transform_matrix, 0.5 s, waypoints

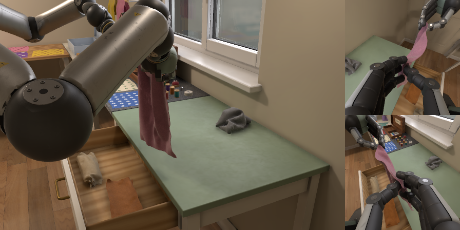R 553 -101 1099, 35 78 -53, 91 -41 0, 0, tips 0 -9 146, 23 -3 145, 0 8 149, -23 -1 145. L 548 84 1094, 35 -77 -54, -91 -41 0, 0, tips 0 9 145, 23 0 145, 0 -8 149, -23 0 144. Base. Camera 235 -896 1327, 37 84 -39, 91 -41 -1
right matrix: 0.210 0.914 0.348 0.553 0.483 -0.407 0.775 -0.101 0.850 0.005 -0.527 1.099; gripper: 0.000; thumb: 0.000 -0.009 0.146; index: 0.023 -0.003 0.145; middle: 0.000 0.008 0.149; ring: -0.023 -0.001 0.145
left matrix: 0.219 -0.913 0.345 0.548 -0.489 -0.409 -0.770 0.084 0.844 -0.001 -0.536 1.094; gripper: 0.000; thumb: 0.000 0.009 0.145; index: 0.023 0.000 0.145; middle: 0.000 -0.008 0.149; ring: -0.023 0.000 0.144
base: 0.000 0.000 0.000

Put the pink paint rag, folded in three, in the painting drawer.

right matrix: 0.001 0.930 0.369 0.485 0.795 -0.224 0.563 -0.120 0.606 0.293 -0.740 1.018; thumb: 0.000 0.002 0.142; index: 0.023 -0.004 0.145; middle: 0.000 -0.002 0.145; ring: -0.023 -0.002 0.145
left matrix: 0.007 -0.932 0.364 0.489 -0.801 -0.223 -0.556 0.074 0.599 -0.287 -0.747 1.014; thumb: 0.000 0.000 0.141; index: 0.023 0.001 0.145; middle: 0.000 0.004 0.144
